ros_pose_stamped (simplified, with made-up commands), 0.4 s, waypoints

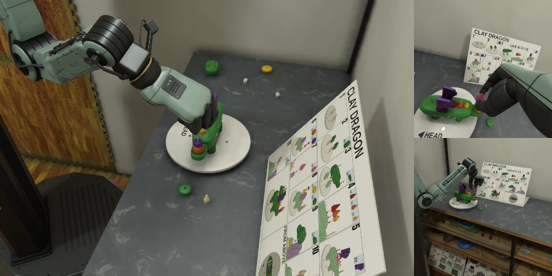R 443 -398 170, 26 23 -94, 66 -75 0, 8, tips 20 37 149, 22 74 150, 8 54 76, -13 51 67. Base. Camera 251 -992 715, 24 68 -69, 94 -34 -1
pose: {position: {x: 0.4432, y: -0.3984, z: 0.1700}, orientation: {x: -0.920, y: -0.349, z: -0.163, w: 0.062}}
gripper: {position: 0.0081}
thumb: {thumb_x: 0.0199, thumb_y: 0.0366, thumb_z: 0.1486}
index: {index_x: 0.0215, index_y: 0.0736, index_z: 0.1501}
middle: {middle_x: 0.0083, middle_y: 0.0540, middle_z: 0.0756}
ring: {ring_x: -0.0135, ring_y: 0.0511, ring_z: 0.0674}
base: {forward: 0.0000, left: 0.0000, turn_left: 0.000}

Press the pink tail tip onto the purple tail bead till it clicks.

pose: {position: {x: 0.4354, y: -0.4034, z: 0.1498}, orientation: {x: -0.920, y: -0.350, z: -0.163, w: 0.063}}
gripper: {position: 0.0000}
thumb: {thumb_x: 0.0207, thumb_y: 0.0489, thumb_z: 0.1454}
index: {index_x: 0.0232, index_y: 0.0618, index_z: 0.1471}
middle: {middle_x: 0.0083, middle_y: 0.0540, middle_z: 0.0755}
ring: {ring_x: -0.0135, ring_y: 0.0512, ring_z: 0.0674}
